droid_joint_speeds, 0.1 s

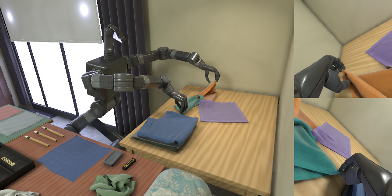R joints 111 24 -109 101 -127 65 -94, 585 -38 825, 9 0 -100, 99 8 9, 0, tips 16 47 121, 21 58 127, 3 54 125, -13 49 122, -28 50 109. L joints 109 46 -100 75 59 -53 53, 723 337 899, 21 4 -98, -96 -20 -21, 36, tips 15 -23 125, 21 -74 125, 4 -74 125, -12 -71 121, -28 -73 109. Torso joints 172. Base. Camera 877 -1158 1413, -39 83 -40, 91 40 -7

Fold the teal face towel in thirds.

[0.00, 0.00, 0.00, 0.00, 0.00, 0.00, 0.00, 1.00, 0.000, 0.000, 0.000, 0.000, 0.000, 0.000, 0.000, 0.000, 0.000, 0.000, 0.000, 0.000, 0.000, 0.000, 0.000, 0.00, 0.00, 0.00, 0.00, 0.00, 0.00, 0.00, 0.66, 0.000, 0.000, 0.000, 0.000, 0.000, 0.000, 0.000, 0.000, 0.000, 0.000, 0.000, 0.000, 0.000, 0.000, 0.000, 0.000, 0.000, 0.000, 0.00]
